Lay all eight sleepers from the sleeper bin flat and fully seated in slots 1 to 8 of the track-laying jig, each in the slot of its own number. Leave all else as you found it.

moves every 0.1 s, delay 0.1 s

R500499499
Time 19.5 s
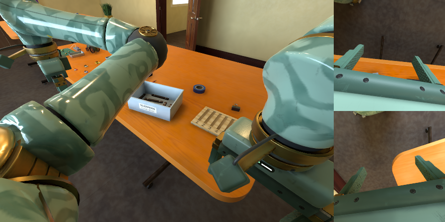C539 R534566276499600500434499575110e590515229 L422566349500600500434500575110e491525335

R506499497 L500499499
R515499493 L500499499500500500460
R524500489 L502499501500505500460
R530500487 L505500504500513500460
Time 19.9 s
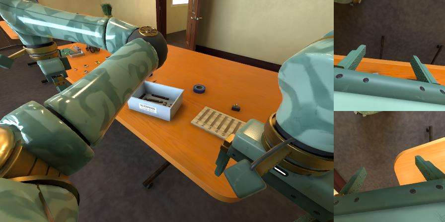C539 R538566274499600500434499575110e592515226 L422566349500600500434501575086e491525335

R529500488500500499500 L508501507500521500460
R524499490 L510502509500527500460
R514499494499500499500 L511502510500530500485
R506499497 L512502510500531500500
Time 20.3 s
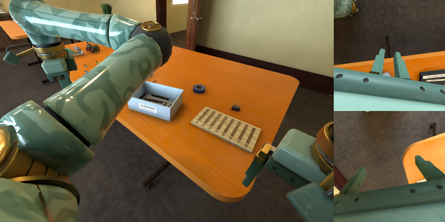C539 R549566269500600501434499575110e599515217 L426567353500600499462501592017e494522334

L512502511500531500500
L512502511500530500500
L512502510500531500500
L512502510500531500500
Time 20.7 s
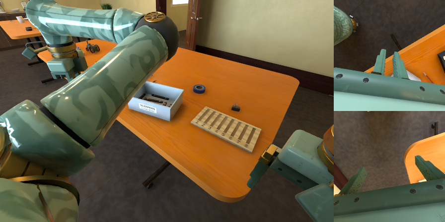C539 R550566269500600500434500575110e599515216 L431568357500600499506501600017e497518330

L512502510501531500500
L511502510501530500500
L511502511500530500500
L512502511500530500500
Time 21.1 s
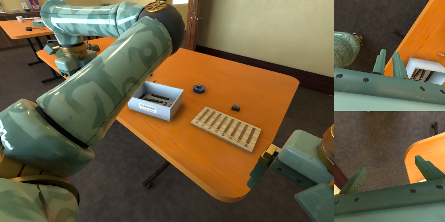C539 R550566269500600500434500575110e599515216 L436569362500600500550500587017e499514327

L512502510500531500500
L512502510500531500500
L512501510500530500500
L512502511500531500500
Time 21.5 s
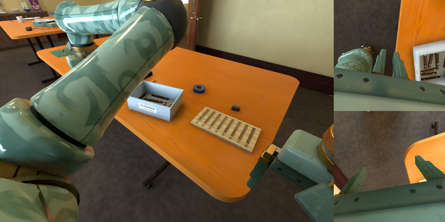C539 R550566269500600500434500575110e599515216 L442571367500600500583501556017e500510325

L511502510500530500500
L511502510500530500500
L512502510500530500500
L512502510500530500500
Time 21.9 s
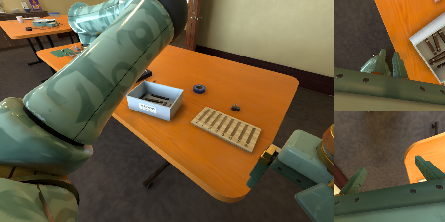C539 R550566269500600500434500575110e599515216 L447572371499600500599501515017e500506323

L512501510500530499500
L511502511500531499500
L511502511500531500500e493488497
L512502510500530500500e493491499
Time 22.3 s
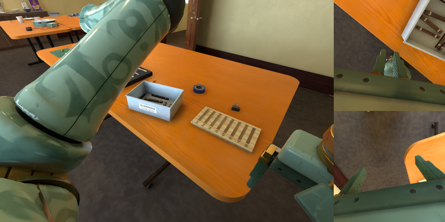C539 R550566269500600500434500575110e599515216 L452573376500600500595500470017e498502322

L512501510500530500500e494491498
L512502510500530500500e493493500
L512502510500531500500e494494500
L512502511500530499500
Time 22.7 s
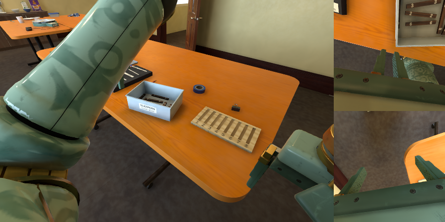C539 R550566269500600500434500575110e599515216 L458574380499600500573501431017e495498321

L512502511500530499500
L511502510500530500500
L512502510500531500500
L512502510500530500500
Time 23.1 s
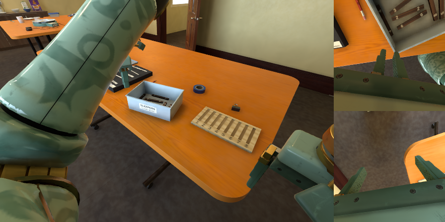C539 R550567269500600500434500575110e599515216 L463575385499600500535500406017e492497322

L511502510500530500500
L512502511500531499500
L512502511500530499500
L511502510500528500500
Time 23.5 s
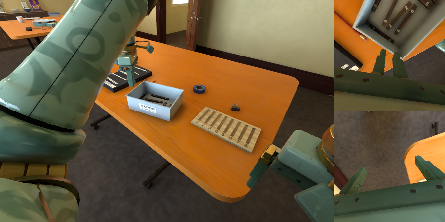C539 R550567269500600500434500575110e599515216 L468576389500600500491500400017e488496324

L509501508500524500500
L508501506500520500500
L504500504500513500500
hold
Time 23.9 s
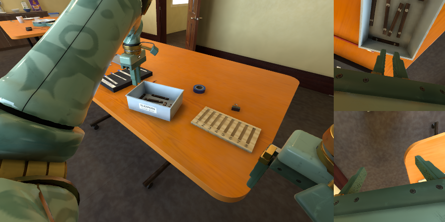C539 R550567269500600500434500575110e599515216 L472577393499600500459500409017e485497326

L500499500
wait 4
L499499499
R499499499
hold
L500499499
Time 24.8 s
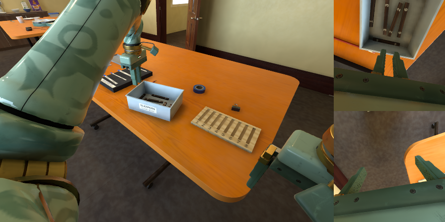C539 R550566269500600500434500575110e599515216 L472577393499600500457500410017e485497326

hold
L500501500
L503509502
L505519504500500499500
L504530504
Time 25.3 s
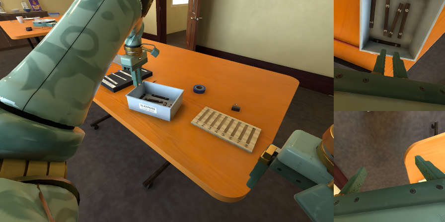C539 R550566269500600500434500575110e599515216 L473579393499600500457500410017e485498327

L501535502
L500533500
L499527499
L499519499
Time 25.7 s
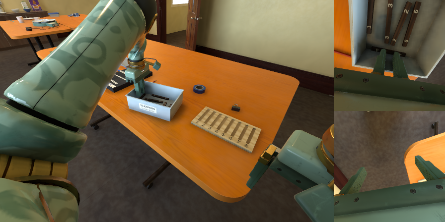C539 R550566269500600500434500575110e599515216 L474593394500600500457500410017e486505331

L499512499
L500505500
hold
hold
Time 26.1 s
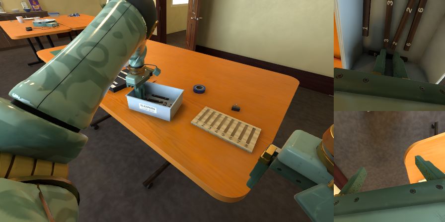C539 R550566269500600500434500575110e599515216 L474598394500600500457500410017e486508332

L500500499
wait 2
L498500495
L496500492
L497499493
L498498497500500500540
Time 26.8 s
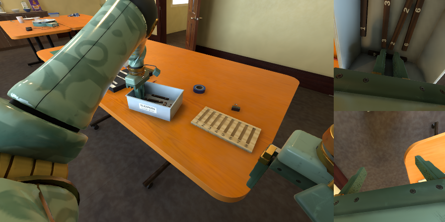C539 R550566269500600500434500575110e599515216 L473598393500600501457501410017e486506331

L500497500500500500540
L500496501500500500540
L500497501500500500538
hold
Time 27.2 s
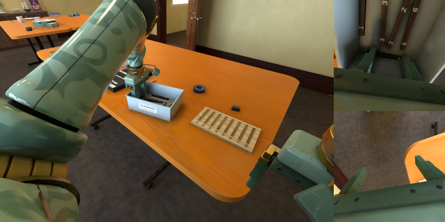C539 R550566269500600500434500575110e599515216 L473597392500600501457501410065e486506331

hold
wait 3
L501500501
L502501502
L501503501
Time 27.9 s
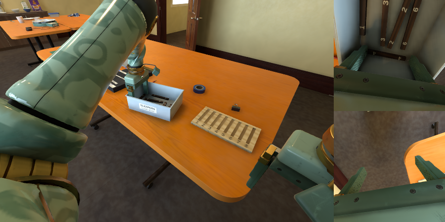C539 R550566269500600500434500575110e599515216 L473597393500600501457501410095e486506331

L500504500
L499503499500499500500
hold
L500499500
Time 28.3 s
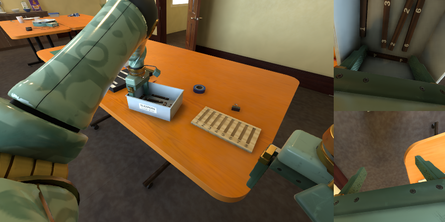C539 R550566269500600500434500575110e599515216 L474599393500600500458501409095e486507332

L500499500500500500491
hold
hold
hold
L501497499
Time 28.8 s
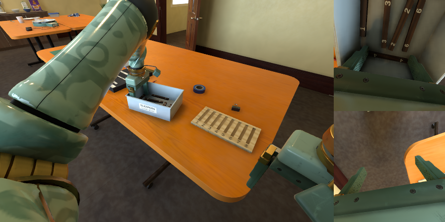C539 R550566269500600500434500575110e599515216 L474599393500600500458500409089e486507332

L505488497
L511479494
L523476488
L536477483
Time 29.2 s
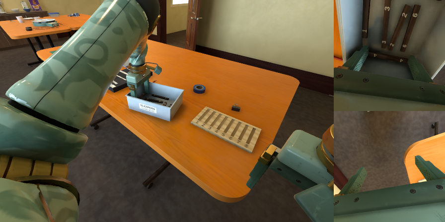C539 R550566269500600500434500575110e599515216 L476594392500600500458501409089e488504329

L542479480
L543480479
L542481479e526493473
L544480479500501499500e528497472
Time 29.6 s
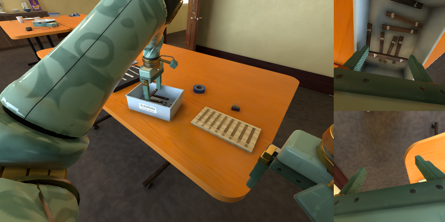C539 R550566269500600500434500575110e599515216 L492586384500600501458500409089e498498319

L544484479499503498500
L544487478498505498500
L544492478497506497500
L545496478497506497500
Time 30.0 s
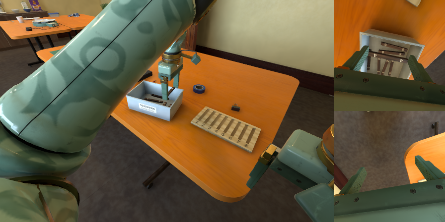C539 R550566269500600500434500575110e599515216 L510579375502600499455500411089e508497308

L547499478497506497500
L546501478498506497500
L546505478498506497500
L545509478497506497500
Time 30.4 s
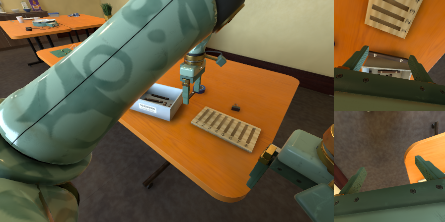C539 R550566269500600500434500575110e599515216 L530578365505600495447499415089e513498301

L544514479497506497500
L542517480498506497500
L538519481498505498500
L532519484499503498500
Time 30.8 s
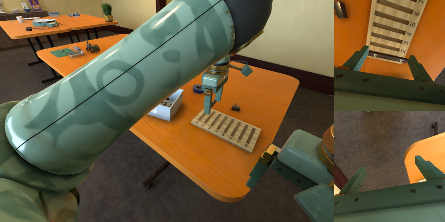C539 R550566269500600500434500575110e599515216 L548584356508599491440497420089e519504298

L523518489
L513515494
L505508497
hold
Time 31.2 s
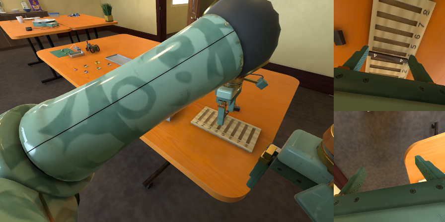C539 R550566269500600500434500575110e599515216 L559591351509599489438497422089e523511297

hold
L499499500
hold
hold
L499499500
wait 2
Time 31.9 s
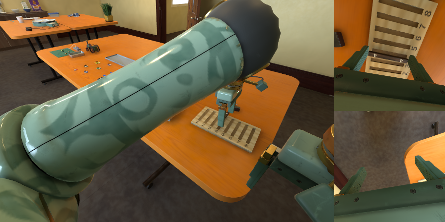C539 R550566269500600500434500575110e599515216 L559592351509599489438497422089e523511297

hold
L499504498
L498508496499499499500
L499508496
L499505498
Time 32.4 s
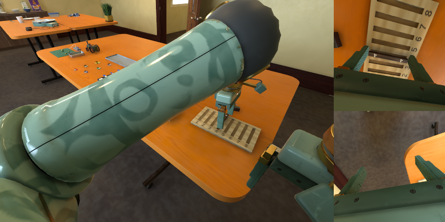C539 R550566269500600500434500575110e599515216 L559595350510599489438497421089e523511297

L499503499
L500503500
hold
L500501501501500500500
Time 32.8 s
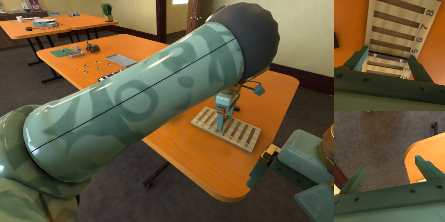C539 R550566269500600500434500575110e599515216 L559596350510599489438497421089e523512297

L500500501504500502500
L499501500507500505500
L499502499507500507500e505502488
L500502499506500506500
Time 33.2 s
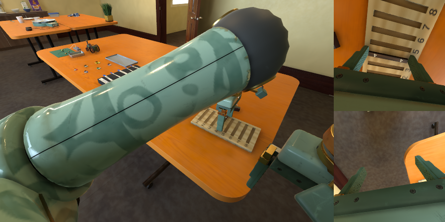C539 R550566269500600500434500575110e599515216 L559597350505600495438499421089e525513295

L500501500504500504500
hold
hold
hold
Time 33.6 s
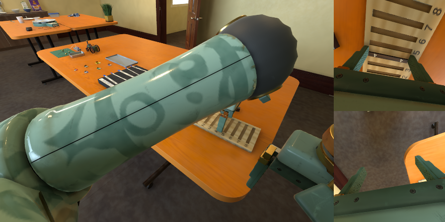C539 R550567269500600500434500575110e599515216 L559598350500600499438500421089e526515292

L499499499500500500510
L499499499500500500506
L500500500
hold
L498494501
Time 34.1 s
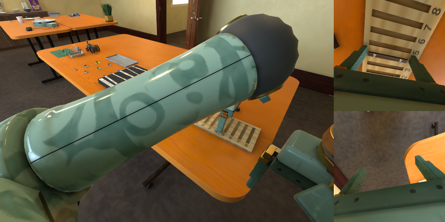C539 R550567269500600500434500575110e599515216 L559598350500600499438500421095e526514292

L494484502
L485477508500499500460
L471478516500498500460
L462481522500496500460
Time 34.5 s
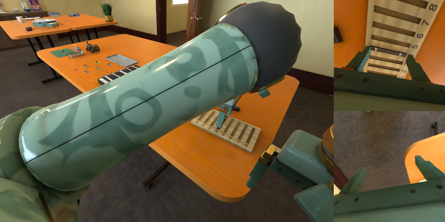C539 R550566269500600500434500575110e599515216 L556593352501600500439500421065e525511292

L458483524500495500461
L458483523500494500500e483483518
L459483523500493500500
L459483524500493500500
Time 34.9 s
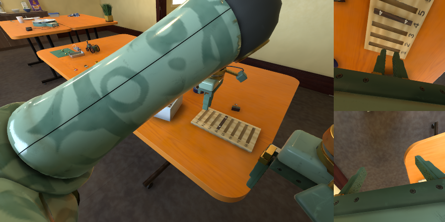C539 R550566269500600500434500575110e599515216 L540585362501600500444500417016e519503298

L457484524500493501500
L457489524500494501500e488498516
L457494524500494500500e488501518
L456498525500493500500e485502521
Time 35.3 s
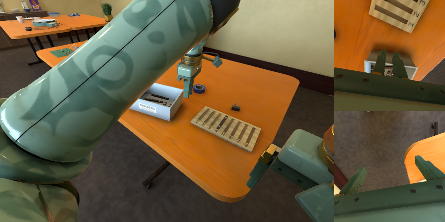C539 R550566269500600500434500575110e599515216 L522579372501600500453500412016e512499305

L456500525500493501500
L458501525501494501500
L461501523501494500500
L465501519500495500500
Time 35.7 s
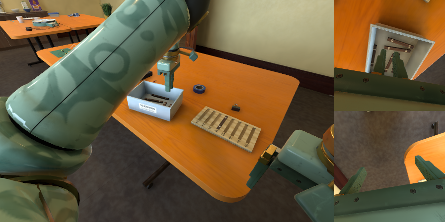C539 R550566269500600500434500575110e599515216 L504579383500600500461500408016e505501315

L472501515500496500500
L482501510
hold
hold
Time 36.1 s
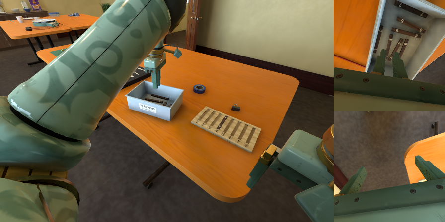C539 R550566269500600500434500575110e599515216 L493580390501600500467500406016e498502322

hold
L500499500
L499501500
L499513499
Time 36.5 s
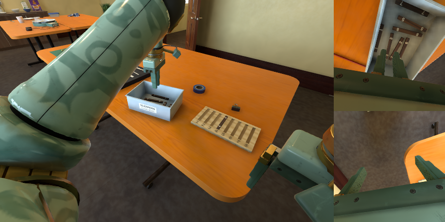C539 R550566269500600500434500575110e599515216 L492580391501600500467500406016e498502322

L500526498
L500534499
L500536499
L500528499
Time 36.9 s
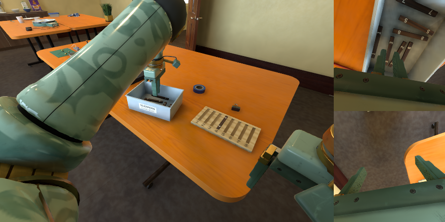C539 R550566269500600500434500575110e599515216 L492591390501600500467500406016e499507324

L500519499
L499509499
hold
hold
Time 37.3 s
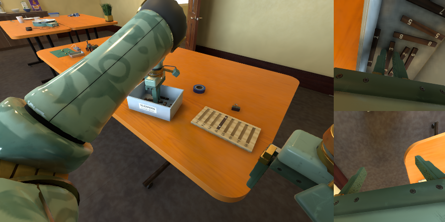C539 R550566269500600500434500575110e599515216 L492599390501600500467500406016e500511326

hold
hold
hold
L501498499
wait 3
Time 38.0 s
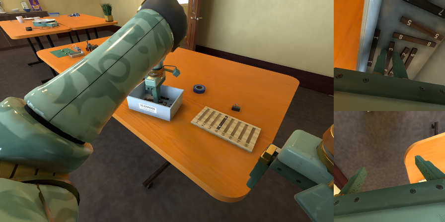C539 R550566269500600500434500575110e599515216 L493598390501600500467500406016e500511325

L499500499
L499501499500499500492
hold
hold
hold
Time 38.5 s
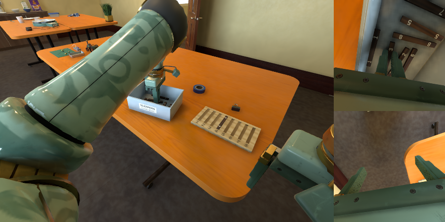C539 R550566269500600500434500575110e599515216 L493599390501600500467500405009e500511325

L500497500
L503487498500500500497
L507475496501499500500
L516466491501493500500
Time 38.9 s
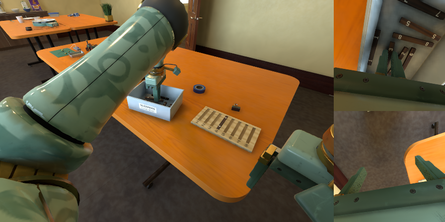C539 R550566269500600500434500575110e599515216 L493595389501600500467500405009e500510325

L526462487502486500500
L533463484502479500500
L536467482503475500500
L540476480503473501500
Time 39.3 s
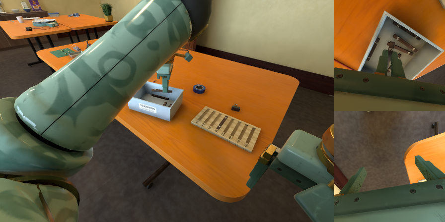C539 R550566269500600500434500575110e599515216 L505580384500600503490503401009e507504315

L543488478503472501500
L545501477503472501500
L545509478503472501500
L545515478502472501500
